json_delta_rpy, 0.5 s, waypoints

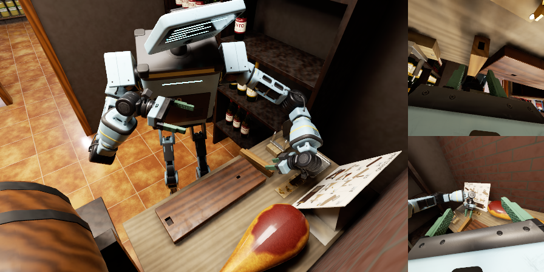R 380 -18 441, 38 91 -16, 92 -39 -3, 110. L 374 384 80, -59 -37 -72, 54 -84 -1, 50. Base. Camera 974 -83 942, -70 15 -70, 20 98 1

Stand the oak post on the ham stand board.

{"left": {"position": {"x": -38.1, "y": -22.9, "z": -56.0}, "rotation": {"roll": -0.5, "pitch": -0.1, "yaw": 0.0}}, "base": {"forward": -0.3, "left": 0.1, "turn_left": 0.0}}
